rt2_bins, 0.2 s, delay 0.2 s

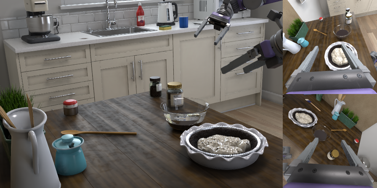R 436 -96 307, 37 77 -52, 92 -22 32, 80. L 288 399 294, 72 -45 -53, -61 -78 -16, 80. Camera 245 1386 527, 30 -91 -29, -95 -30 -5

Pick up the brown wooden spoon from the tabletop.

0 128 128 128 128 128 128 0 149 117 123 143 125 114 0
